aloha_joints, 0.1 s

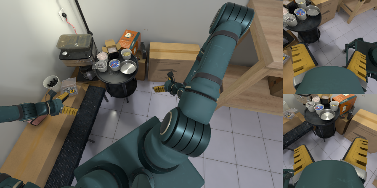R joints 54 48 -10 137 128 66 -29, 358 -388 709, 83 5 -56, 12 -99 9, 87. L joints 21 53 4 108 50 39 32, 505 112 752, 4 -80 -60, -100 -7 3, 87. Torso joints 29. Camera 63 -36 1406, 38 -26 -89, -56 -83 0
[0.361, 0.925, 0.074, 1.885, 0.865, 0.682, 0.556, 1.00, 0.940, 0.839, -0.177, 2.384, 2.238, 1.150, -0.498, 1.00, 0.029]

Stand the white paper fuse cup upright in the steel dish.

[0.361, 0.925, 0.074, 1.885, 0.865, 0.682, 0.556, 1.00, 0.940, 0.839, -0.177, 2.384, 2.238, 1.150, -0.498, 1.00, 0.029]
